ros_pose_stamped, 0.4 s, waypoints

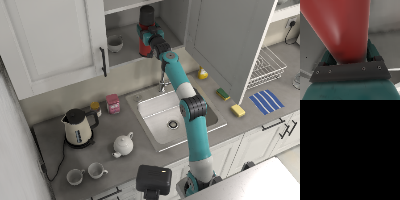R 895 -136 786, 100 -5 0, 5 100 0, 73. Camera -291 448 1784, 58 -30 -76, -43 -90 3
pose: {position: {x: 0.8955, y: -0.1363, z: 0.7862}, orientation: {x: 0.019, y: 0.708, z: -0.017, w: 0.706}}
gripper: {position: 0.0730}

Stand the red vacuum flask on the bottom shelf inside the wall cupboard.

pose: {position: {x: 0.9494, y: -0.1391, z: 0.7784}, orientation: {x: 0.019, y: 0.706, z: -0.018, w: 0.708}}
gripper: {position: 0.0630}
